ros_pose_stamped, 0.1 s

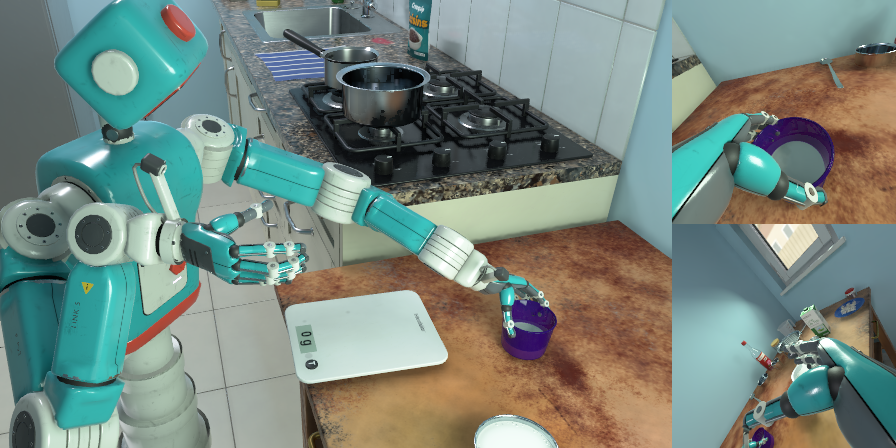R 358 -91 329, 55 83 7, 83 -54 -13, 63, tips 10 -8 81, 14 69 82, 3 70 83, -8 70 80, -19 69 68. L 547 241 48, 59 -24 -77, -38 -93 0, 63, tips 11 8 81, 14 -72 80, 2 -69 82, -8 -67 80, -19 -66 69. Camera 636 -474 616, -43 74 -51, 87 49 -1
right_pose: {position: {x: 0.3579, y: -0.0906, z: 0.3291}, orientation: {x: -0.621, y: -0.283, z: -0.621, w: 0.385}}
right_gripper: {position: 0.0634}
right_thumb: {thumb_x: 0.0098, thumb_y: -0.0076, thumb_z: 0.0813}
right_index: {index_x: 0.0139, index_y: 0.0694, index_z: 0.0821}
right_middle: {middle_x: 0.0026, middle_y: 0.0698, middle_z: 0.0827}
right_ring: {ring_x: -0.0083, ring_y: 0.0701, ring_z: 0.0803}
right_little: {little_x: -0.0186, little_y: 0.0686, little_z: 0.0676}
left_pose: {position: {x: 0.5469, y: 0.2408, z: 0.0485}, orientation: {x: 0.922, y: -0.182, z: 0.335, w: 0.065}}
left_gripper: {position: 0.0634}
left_thumb: {thumb_x: 0.0115, thumb_y: 0.0084, thumb_z: 0.0805}
left_index: {index_x: 0.0141, index_y: -0.0715, index_z: 0.0797}
left_middle: {middle_x: 0.0025, middle_y: -0.0688, middle_z: 0.0824}
left_ring: {ring_x: -0.0084, ring_y: -0.0668, ring_z: 0.0802}
left_little: {little_x: -0.0185, little_y: -0.0655, little_z: 0.0693}

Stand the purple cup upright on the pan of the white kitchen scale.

right_pose: {position: {x: 0.3578, y: -0.0908, z: 0.3292}, orientation: {x: -0.621, y: -0.283, z: -0.622, w: 0.384}}
left_pose: {position: {x: 0.5470, y: 0.2404, z: 0.0493}, orientation: {x: 0.922, y: -0.182, z: 0.334, w: 0.066}}
left_gripper: {position: 0.0530}
left_thumb: {thumb_x: 0.0079, thumb_y: -0.0014, thumb_z: 0.0815}
left_index: {index_x: 0.0140, index_y: -0.0644, index_z: 0.0816}
left_middle: {middle_x: 0.0027, middle_y: -0.0568, middle_z: 0.0826}
left_ring: {ring_x: -0.0080, ring_y: -0.0603, ring_z: 0.0811}
left_little: {little_x: -0.0187, little_y: -0.0668, little_z: 0.0692}
